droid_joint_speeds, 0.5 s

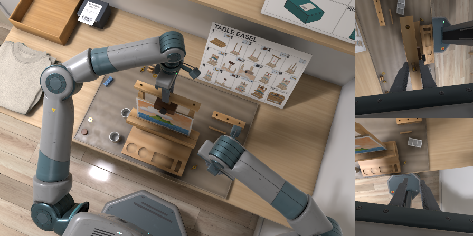R joints 130 41 -89 117 -51 100 91, 424 -181 366, 0 0 -100, -20 -98 0, 34. L joints 123 17 -101 74 131 -103 -28, 586 71 358, -21 -2 -98, -98 -7 21, 29. Torso joints 613. Camera 235 -135 1455, 25 12 -96, 43 -90 0

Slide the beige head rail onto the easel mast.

[0.00, 0.00, 0.00, 0.00, 0.00, 0.00, 0.00, 0.73, -0.03, 0.02, 0.00, 0.07, -0.02, 0.05, 0.03, 1.00, 0.000]
